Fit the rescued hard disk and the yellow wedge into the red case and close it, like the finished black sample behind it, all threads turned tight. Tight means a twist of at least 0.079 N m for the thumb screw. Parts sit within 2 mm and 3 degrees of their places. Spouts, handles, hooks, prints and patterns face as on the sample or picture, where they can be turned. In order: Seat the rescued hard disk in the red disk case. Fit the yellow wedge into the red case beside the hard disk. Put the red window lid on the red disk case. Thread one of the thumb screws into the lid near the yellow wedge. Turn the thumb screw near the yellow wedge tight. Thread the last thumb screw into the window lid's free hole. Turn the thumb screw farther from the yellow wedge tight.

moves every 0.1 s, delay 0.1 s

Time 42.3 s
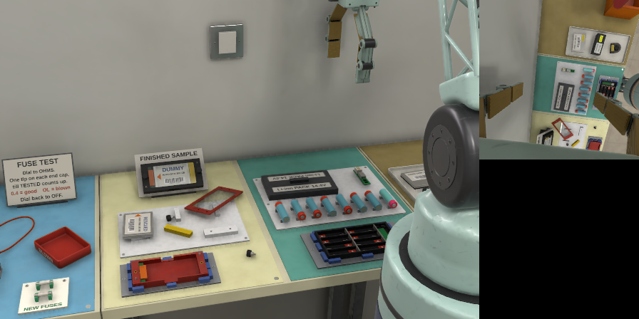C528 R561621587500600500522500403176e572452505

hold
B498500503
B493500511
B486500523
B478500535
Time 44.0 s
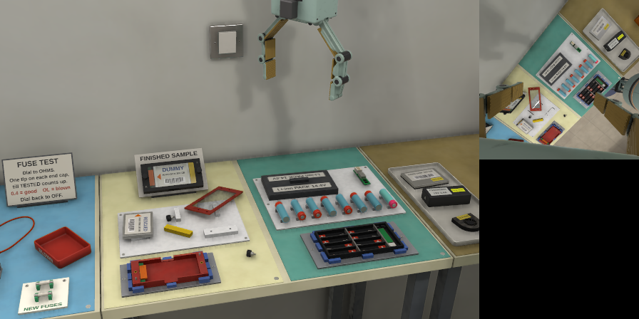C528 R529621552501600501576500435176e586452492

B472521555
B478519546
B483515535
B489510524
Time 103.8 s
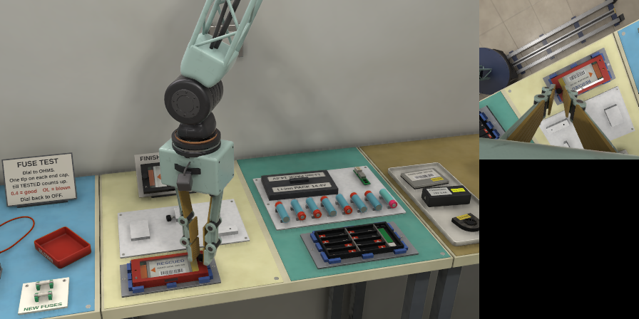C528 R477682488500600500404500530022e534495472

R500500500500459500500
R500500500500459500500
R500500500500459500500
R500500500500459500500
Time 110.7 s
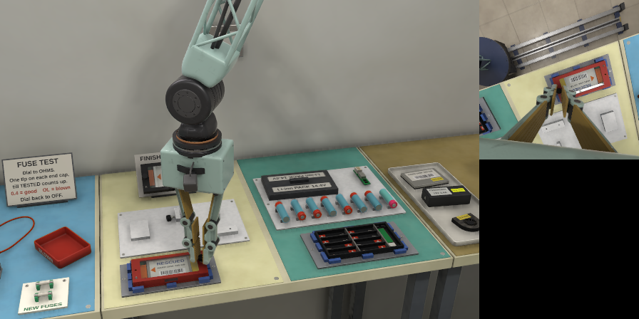C528 R477682488500600500405500532013e534495472

R500500500500541501500
R501500500500542501500
R500499500499542500500
R500499500500541500500
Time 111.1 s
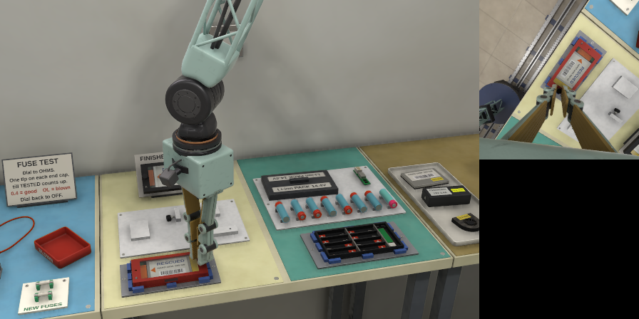C528 R477682488500600500441500581013e534495472

R500500500500541500500
R500500500500541500500
R500499500500538500510
R500499500500524500509
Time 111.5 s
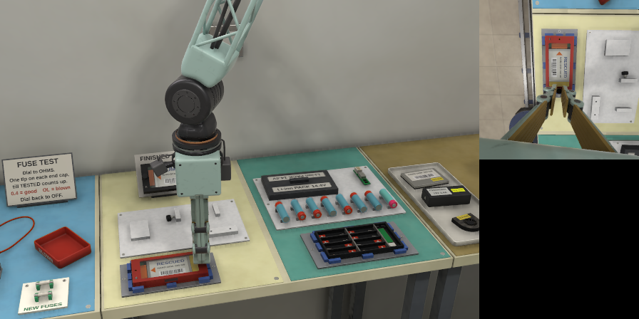C528 R477682488500600500504500600013e534495472

hold
hold
R500500500
R500500500500500500500
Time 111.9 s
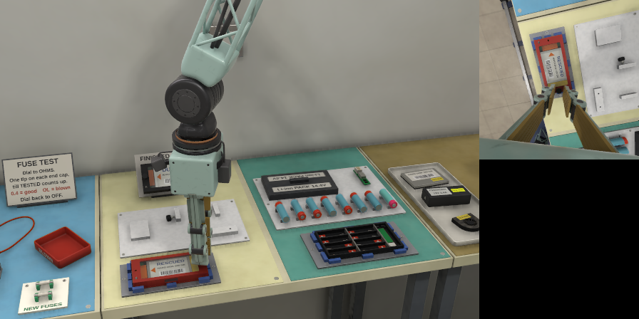C528 R477681488500600500512500599022e534494472

hold
hold
R500500500500483500500
R500501500500466500500
R500500500500459500500
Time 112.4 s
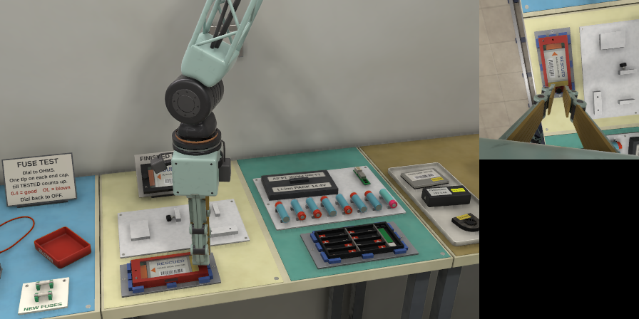C528 R477681488500600500496500600022e534494472

R500500500500459500500
R500500500500460500500
R500500500500460500500
R500500500500459500500
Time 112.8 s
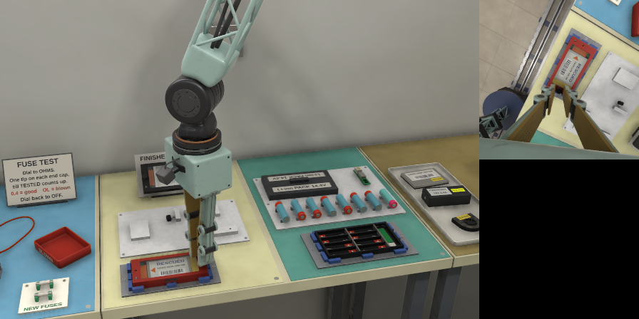C528 R477682488500600500434500575022e534495472

R500500500500459500500
R500500500500459500500
R500500500500460500500
R500500500501460500500
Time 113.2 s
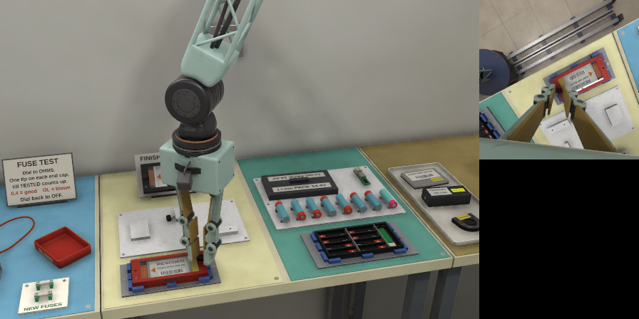C528 R477682488500600500405500531023e534495473

R500500500501459500500
R500500500500459500500
R500500500500459500500
R500500500500459500500
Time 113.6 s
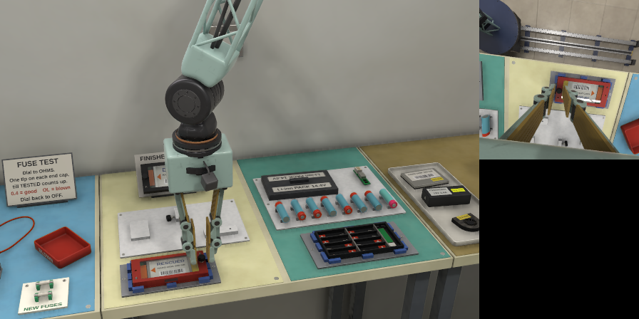C528 R477682488500600500404500471023e534494472

R500500500500460500500
R500500501500460500500
R500500500500459500500
R500500500500459500500
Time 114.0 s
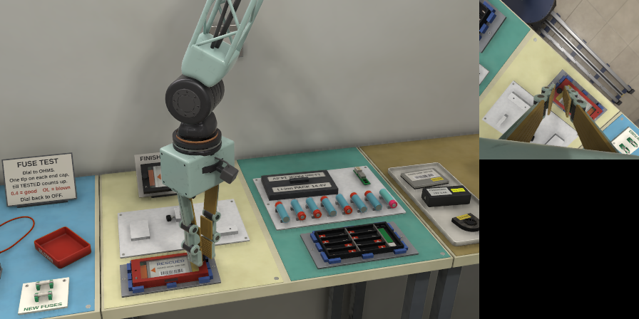C528 R477682488500600500437500422023e534495473

R500500500500459500500
R500500500500459500500
R500500500501459500500
R500500500501460500500
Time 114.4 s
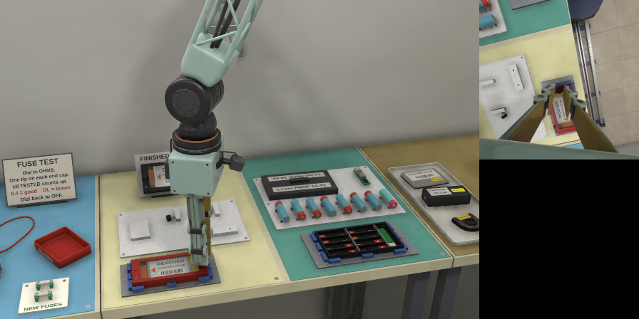C528 R477682488500600500493500400023e534495473

R500500500500460500500
R500500500500459500500
R500500500500459500500
R500500499500459500500
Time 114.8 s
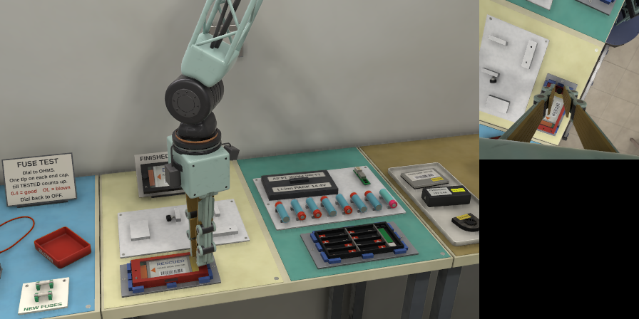C528 R477682488500600500551500414023e534495472

R500500500500460500500
R500500500500460500500
R500500500500459500500
R500500500500459500500
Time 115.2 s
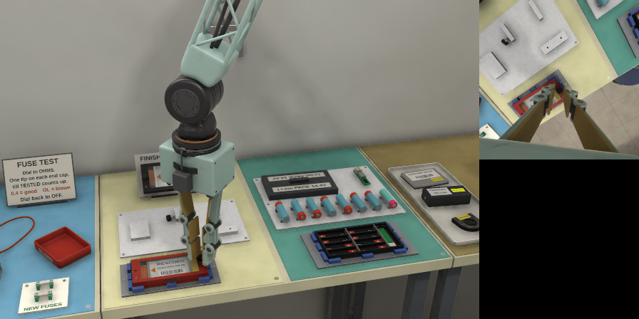C528 R477682488500600500591500458023e534495472

R500500500500459500500
R500500500500459501500
R500500500500460501500
R500500500500460500500
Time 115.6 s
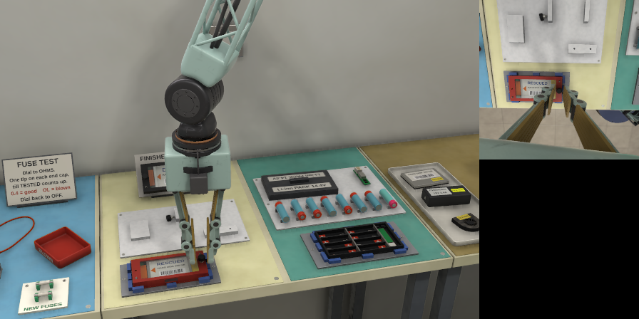C528 R477682488499600500598501518023e534495473

R500500501501459500500
R500500500500470500500
R500499500500486500500
hold
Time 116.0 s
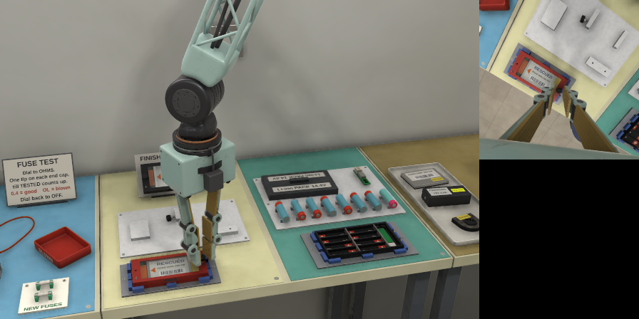C528 R477682488500600500578501562023e534495473

R500500500500500500487
hold
hold
hold
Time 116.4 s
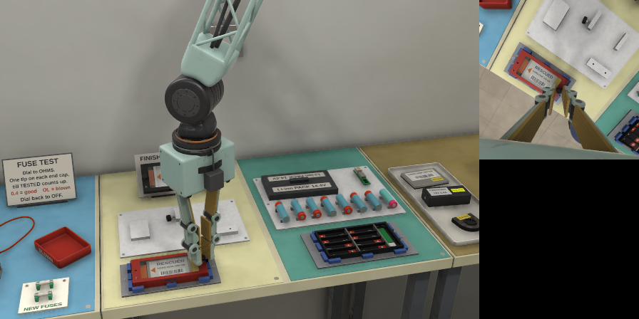C528 R477682488500600500578500563015e534495473

hold
hold
R500500500
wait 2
R500501500
R500501500500503500500
R500502500500517500500
R500502500500532500500
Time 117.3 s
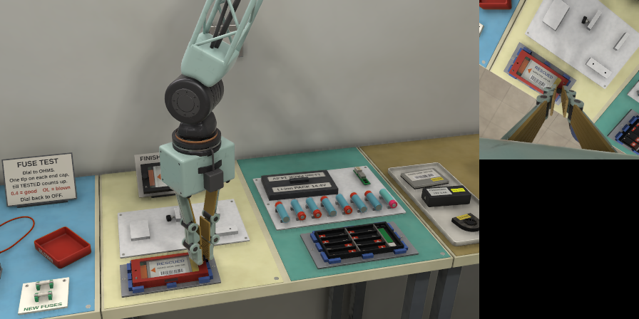C528 R477682488500600500579500562013e534495473

R500502500500540500500
R500502500500542500500
R500501500500542500500
R500501500500542500500
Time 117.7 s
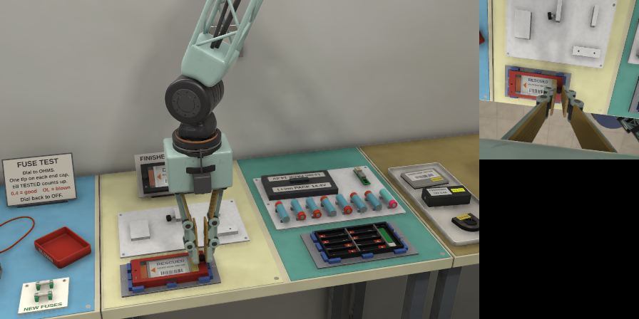C528 R477682488500600500599500513013e534495472

R500501500500542500500
R500501500499541500500
R500501500499541500500
R500501500500542500500
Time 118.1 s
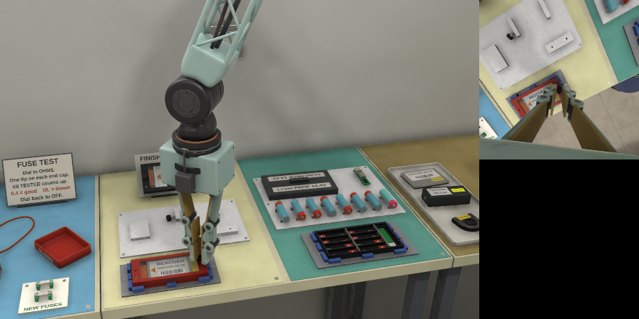C528 R477682488500600500589500454013e534495472

R500501500500542500500
R500501500500542500500
R500501500500541500500
R500501500499541500500
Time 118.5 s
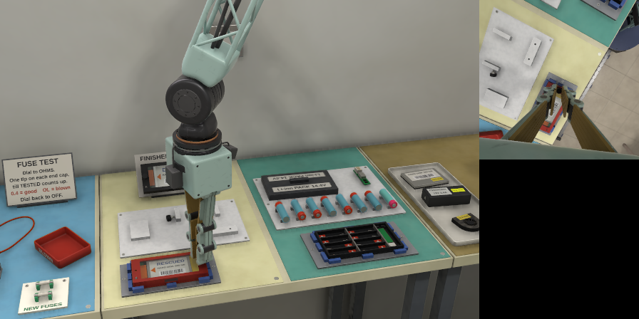C528 R477682488499600500546500411013e534494472

R500501500499541500500
R500501500500541500500
R500501500500541500500
R500501500499541500500
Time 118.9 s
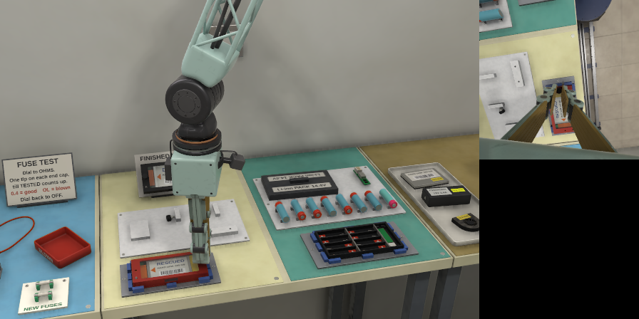C528 R477682488500600501486501401013e534495472

R500501500499542500500
R500501500499542500500
R500501500499541501500
R500501500500541501500
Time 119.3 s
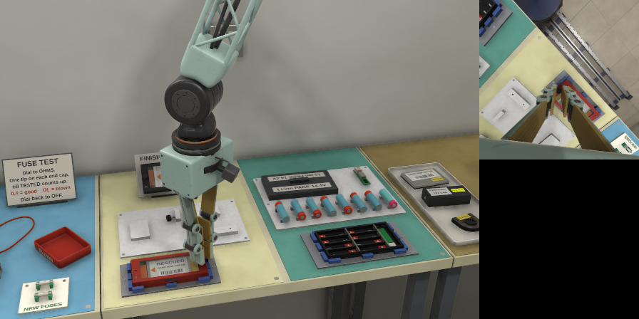C528 R477682488500600500432500427013e534495472

R500501500500542500500
R500501500499542500500
R500501500499542500500
R500501500500542500500
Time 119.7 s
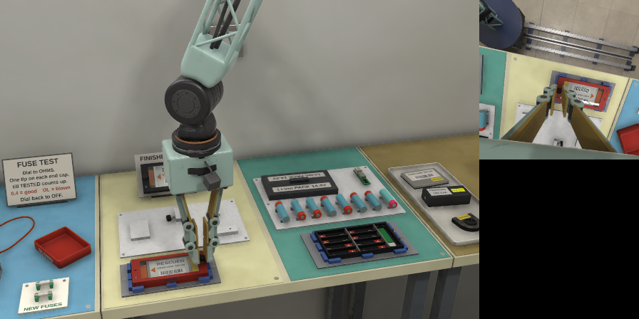C528 R477682488500600500402500478013e534495472

R500501500500542500500
R500501501500542500500
R500501501500543500500
R500501500500543500500
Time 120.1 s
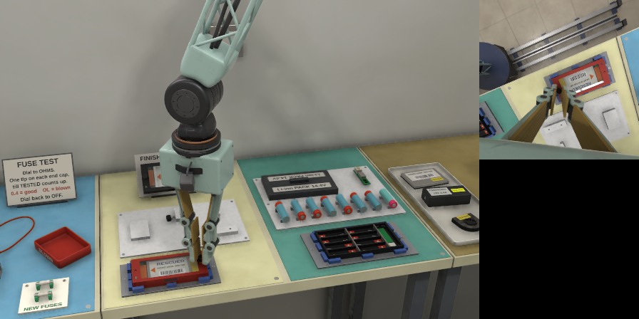C528 R477682488500600500407500538014e534495472

R500501500500542501500
R500501500500542500500
R500501500500543500500
R500501500500543500500
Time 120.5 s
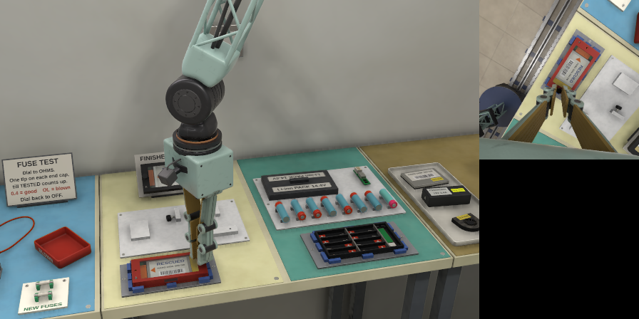C528 R477682488499600500446500584014e534495472

R500501500500541500500
R500501500500527500500
R499501501500511500500
R500501500500503500500
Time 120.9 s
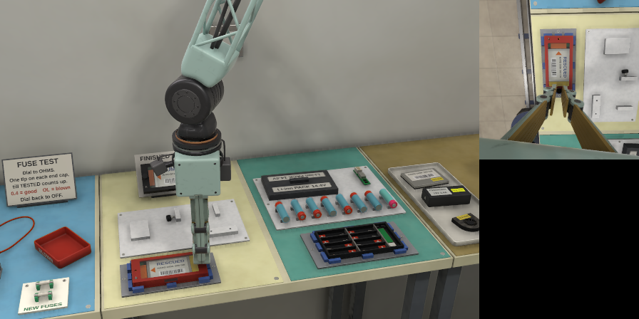C528 R477682488500600500495500600014e534495472

hold
hold
R499501501500507500500
R499501501500513500500
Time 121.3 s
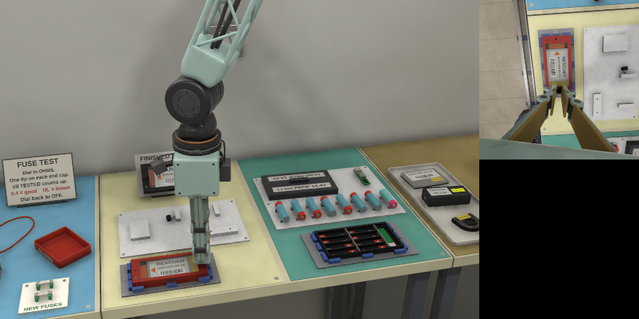C528 R477682488500600500498500600013e534495472

R499501500500511500500
hold
hold
R500501501
